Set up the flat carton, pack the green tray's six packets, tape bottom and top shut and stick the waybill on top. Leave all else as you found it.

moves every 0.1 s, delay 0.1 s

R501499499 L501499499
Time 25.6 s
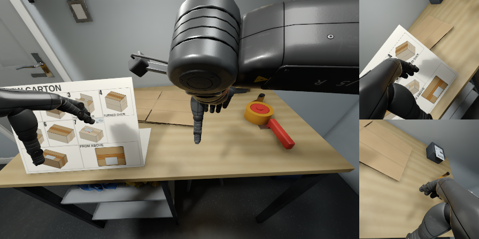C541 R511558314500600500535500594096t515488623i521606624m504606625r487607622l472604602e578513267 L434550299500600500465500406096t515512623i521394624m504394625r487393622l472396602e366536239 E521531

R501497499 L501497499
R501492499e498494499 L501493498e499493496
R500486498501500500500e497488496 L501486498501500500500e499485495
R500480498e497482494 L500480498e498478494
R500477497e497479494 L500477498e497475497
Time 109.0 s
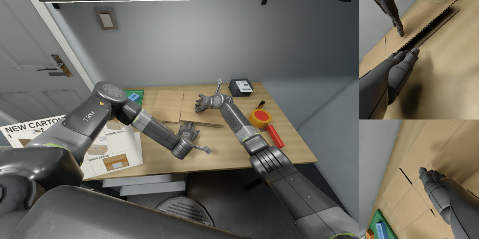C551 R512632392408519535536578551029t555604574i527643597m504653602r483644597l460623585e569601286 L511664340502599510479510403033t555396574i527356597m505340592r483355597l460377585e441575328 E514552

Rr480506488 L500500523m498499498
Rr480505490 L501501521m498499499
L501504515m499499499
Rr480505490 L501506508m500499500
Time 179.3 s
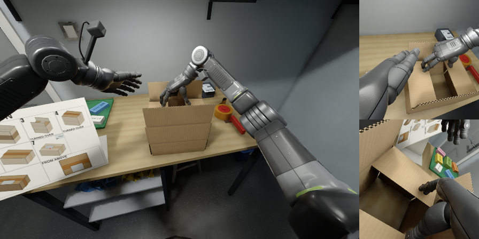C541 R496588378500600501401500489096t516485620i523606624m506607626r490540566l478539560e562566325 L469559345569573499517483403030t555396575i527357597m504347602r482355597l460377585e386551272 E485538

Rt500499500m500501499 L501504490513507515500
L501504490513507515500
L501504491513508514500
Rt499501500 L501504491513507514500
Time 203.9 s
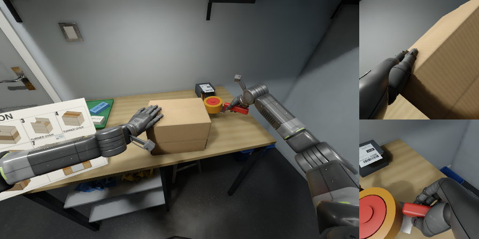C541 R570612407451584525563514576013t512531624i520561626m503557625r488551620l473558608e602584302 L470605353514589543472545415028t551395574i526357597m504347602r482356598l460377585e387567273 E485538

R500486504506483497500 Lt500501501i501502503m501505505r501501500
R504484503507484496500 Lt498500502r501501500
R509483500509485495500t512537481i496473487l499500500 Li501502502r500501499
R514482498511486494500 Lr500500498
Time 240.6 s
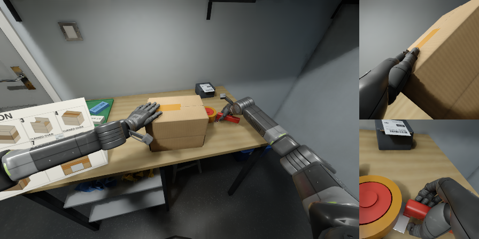C541 R565632409466593516542500591042t515518625i521575625m504575625r488576622l472578609e595591304 L468604357514590542473544414031t556396574i527355595m504345601r482354596l460377585e388569273 E485538

Rt500505500i500495500m500495500r500494500l500495500 Lm500502499r500502502
Rt500505500i500495500m500495500r500494500l500495500 Lm500504502
Rt500504500i500495500m500495500r500494500l500495500 Li500501501m500502500
Rt500505500i500495500m500495500r500494500l500495500 Lt500501501m500503501
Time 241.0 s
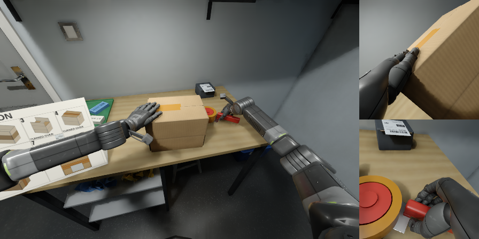C541 R565632409466593516542500591027t515526625i521568625m504568625r488567622l472569609e595591304 L468604357514590541473544414031t556396574i527354595m504346599r482354595l460377585e388569273 E485538

Rt500505500i500495500m500495500r500494500l500495500 Lm500501500r500503504
Rt500505500i500495500m500495500r500494499l500495500
Rt500500499i500495500m500495500r500499499l500495500 Lt500501502i499502502
Rt501508498i500497499m500498499r500497499l500496500 Lt499500502m500501502r500504505
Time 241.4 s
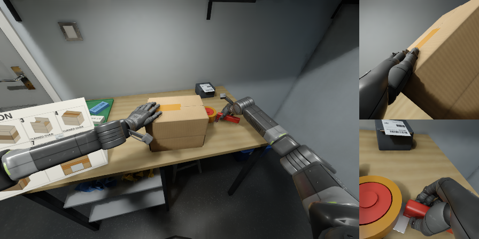C541 R565632409466593516542500591020t515529625i521563626m504563626r487562622l472564609e596591304 L468604357514590541473543414030t555396574i527355595m504346598r482354596l460377585e388569273 E485538

Rt502524492i499490497m500495498r500497499 Li499503503
Rt504538484i499484493m500492496r501496499 Lt500501501i500504503m500501503r501504505
Rt505541480i499481492m500490495r501495498l501498500 Lt501501501i500504504
Rt505540480i499480491m501489495r501494498l501497499 Lm501502503
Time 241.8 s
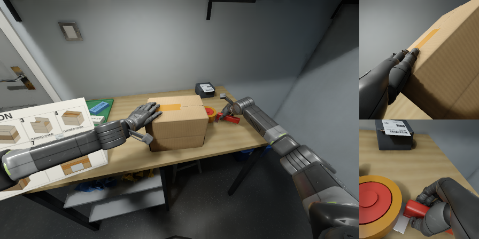C541 R565632409466593516542500591016t515531624i521562625m504562625r488561622l472561609e595591304 L468604357514590541473544414030t554396575i527356595m504346599r482354597l460377585e388569273 E485538

Li500501502r501504505
Ri500479491 Li500502502m501502503
Li500502503m500502503r501505505
Li500504504m500503504r501507507
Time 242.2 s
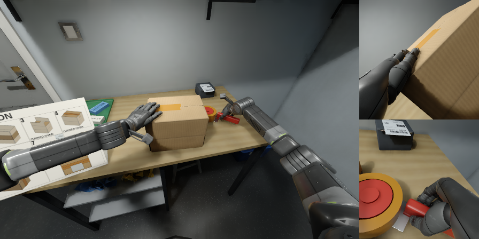C541 R565632409466593516542500591015t516531624i520562625m505562625r488560622l472559609e595591303 L468604357514590542473544414030t555396575i527356596m505346600r482354597l460377585e388569273 E485538

Li500503504r501506506
R500489499499502504500 Lm500503504r500504503
R501473499497504510500e506489502 Lt501501500i499504505m500503504
R504460499497505514500 Li499503504
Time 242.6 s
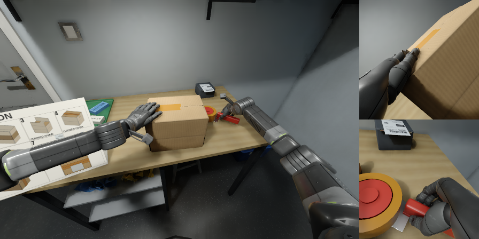C541 R565632409465592516543501590016t517531624i522562625m505561625r488560621l473559608e596591303 L468604357514590542473544414030t555396575i527356596m504346601r482355597l460377585e388569273 E485538

R507455499498503514500t502539481r500497499
R509459498502500510500 Lt501500500r500502503
R513463498506497505500r500498500 Li500503503
R517467497510493500500 Li500502502
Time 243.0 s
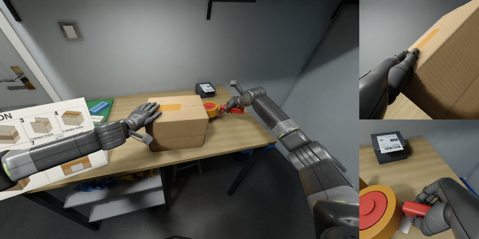C541 R568615409450585517545509589015t513532624i522562625m505563625r488556620l473558608e601585303 L468604357514590542473544415030t556396575i526356597m504346601r482355597l460377585e388569273 E485538

R521469497512491495500 Lt501501500r501504505
R521472497514490493500t507539481m500488495r500498499 Li500504504
R521473497515489492500
R520474497515489492500 Lt500500501m501504505
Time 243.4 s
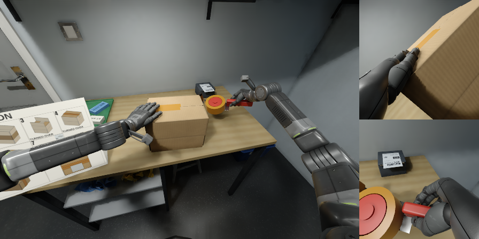C541 R575605409453585523536494593015t512532624i522561625m504562625r488554620l472558608e606583299 L468604357514590542473544414030t556396574i527356596m504346601r482355597l460377585e388569273 E485538

R517476496515489492500 Lt501500500
R514479495515489492500t509539481
R512480494515489492500
R510481494515489492500
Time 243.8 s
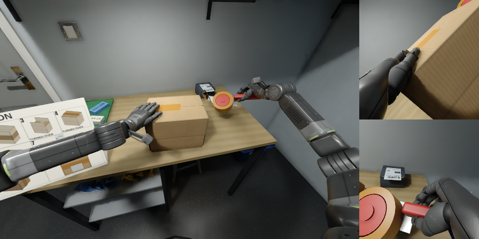C541 R583596408460585536517468593015t512531624i522561625m504561625r488553619l472558608e614580292 L468604357514590542473544415030t556396574i527357597m504346602r482355598l460377585e387569273 E485538

R508482494515489492500
R506484493515489492500 Lm500504504
R504485493515489492500 Lt499500500
R503487493515489492500t510539481
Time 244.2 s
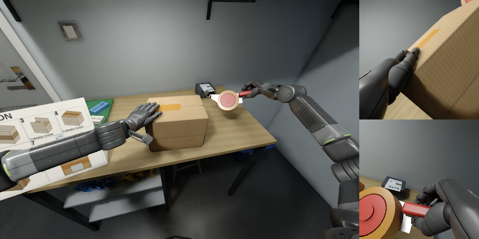C541 R586590406464581547498449586015t512531624i522561625m504561625r488553619l472558608e618579287 L468604357514590542473545415030t556396574i527357597m504346602r482355598l460377585e387569273 E485538

R502487492515489492500 Lt499500501
R501487491514488492500 Lt499500501m500504504r500504504
R499487491514488491500
R498487490515489491500 Lt499500500i500503504r501504503
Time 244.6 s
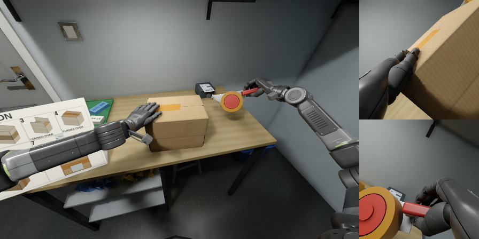C541 R587585404466575557478435572014t513531624i522561625m504561625r488553619l472558608e618582284 L468604357514590542473545415030t555396575i527357597m504347602r482355598l460377585e387569273 E485538

R496487489515489492500t510540480 Lt501500500
R495486488515489492500
R493486487515488492500 Li500503503r501505505
R492486486515488491500 Li500502503r501504505
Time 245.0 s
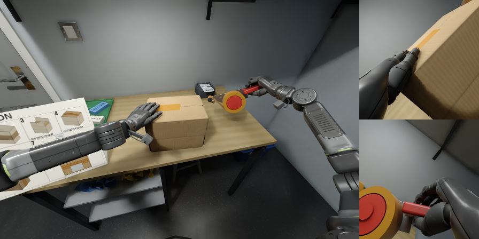C541 R587581401466567565462426556014t514531624i522561625m504561625r488553619l472558608e617587283 L468604357514590542473544415030t556396574i527356597m504346601r482356597l460377585e387569273 E485538

R490486485514489491500
R488484484514489491500
R487484483515489492500 Li500503503
R486485482515488492500e495507500
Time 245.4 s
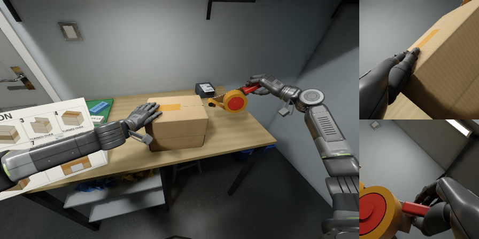C541 R583575395463557573443423530014t514531624i522561625m504560625r488553619l472558608e613593282 L468604357514590542473544415030t556396574i527356597m504346601r482355597l460377585e387569273 E485538

R487485483514489491500 Li500502502
R489487486511491493500
R494492492506495497500t510540480 Li500503503m501504505r500504504
hold
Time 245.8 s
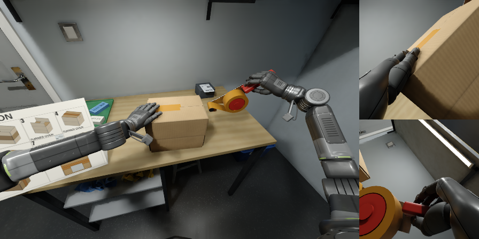C541 R578571389458548577433427509014t514531624i522561625m504561625r488553619l473558608e612595282 L468604357514590542473544415030t556396574i527356597m504346601r482355597l460377585e387569273 E485538

hold
Lr501504505
R498499499
R494505501498498502500 L498508498
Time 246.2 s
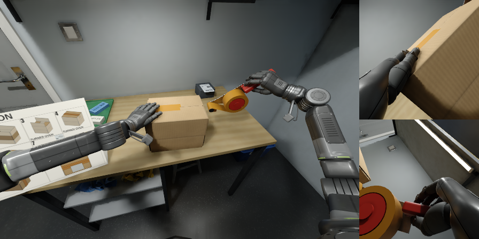C541 R578570389458547577433427508014t514531624i522561625m504561625r488553619l473558608e612595283 L468604357514590542473544415030t556396574i527357597m504346602r482355598l460377585e387569273 E485538

R489512503495497503500 L499510498
R486516504493496503500 L499510499r500504504
R486516504493496503500t511540479i497479491 L499511499m500504504
R487512503495497505500
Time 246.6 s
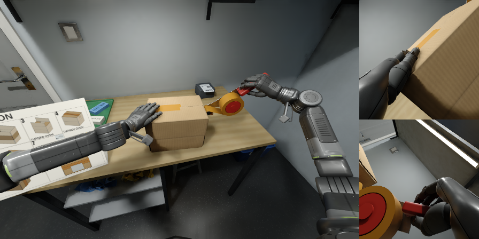C541 R574576390453551572434425510014t514531624i522561625m504561625r488553619l473558608e610596284 L468605357514589543473545415030t556396574i527356596m504346602r482355597l460377585e387570273 E485538

R489508502495498506500
R489503501496499508500
R489498499497499510500i502480492 Lm501505505
R490493498498499510500t514541479i502482493
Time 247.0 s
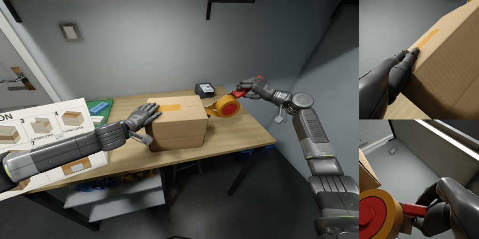C541 R570579391448551569440421513015t511530624i518560624m504560625r488553619l472558608e608598286 L468605358514589543473545415030t556396574i527356596m504346601r482355597l460377585e387570273 E485538

R492491498499499509500t516543479i502485494m501492496 Li500504504r501504505
R494492499 L499510498t500501501m501505506
Rt518543479m500493497l499497500 Li501504504m502505506
hold
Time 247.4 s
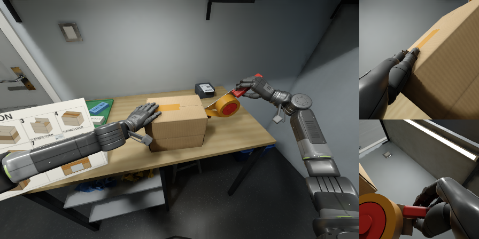C541 R569577391445548568444418513014t510529624i522558624m504559625r488553619l473562609e606599286 L467605358514589543474545415029t555396574i526357597m504347602r482355598l460377585e387570273 E485538

Li501504504r502503504
Lt500501500i501504505
R495497501499499504500t519543478l498495499 Lr501502503
R494497504499498504500 Lt499500500r501503504
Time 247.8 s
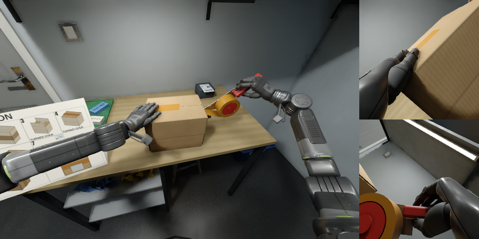C541 R569577391445548568444418513014t511529624i522558624m504559625r488553619l473563609e606599286 L467605358514589543474545415029t553396574i527357597m504347602r483355598l460377585e387570273 E485538

R490491505499498501500 Lt502501501i501504504r501504504
R484481502500498496500e505486507 Lr501503503
R480470498502499491500t519544478i498486495m501495497l497495499
R478465495502500489500 Lt502501500r501503502
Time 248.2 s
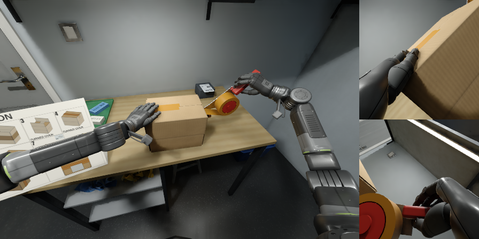C541 R566573393447552567438422511014t511529624i522557624m504558625r488553619l473563609e606596289 L467605357514589543474545415030t554396574i527357597m504347602r482355598l460377585e387570272 E485538

R476466495502500488500 Li501503504m502505505r501503503
R474467495502500487500 Lt503501500
R472468495502500486500m500494497l496496500 Lr501504504
R470469494503500486500 Li501503503r501504504
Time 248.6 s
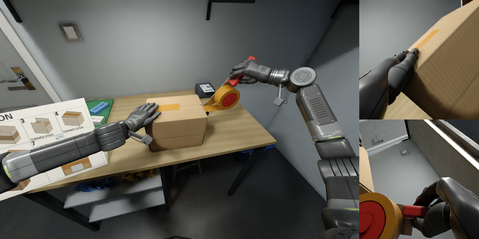C541 R558560391462561570420441509015t511529624i520558624m504559625r488553619l473562609e611582294 L467605358514589543474545415030t555396574i527356597m504347602r482355597l460377585e387570273 E485538

R468471494503500485500 Lt501500501i501504504
R467472494503500484500i499486494l496494499 Lt500500501r501504505
R467474494503500484500 Lt501500501i501503503m503505506
R465478493503500484500
